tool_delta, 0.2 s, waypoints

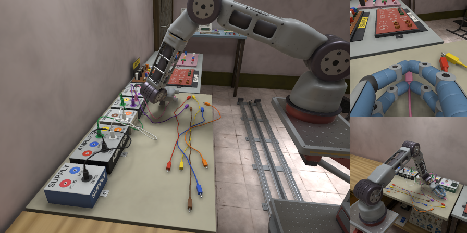R -6 486 1078, 33 43 84, 93 -1 -36, 0, tips 18 -4 145, 18 5 146, -18 8 147, -18 -7 147. Base. Camera 514, 1 49 87, 100 -2 0

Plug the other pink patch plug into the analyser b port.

R504500499500497500500t500532476i500454460m500453460r500546461 B500500500
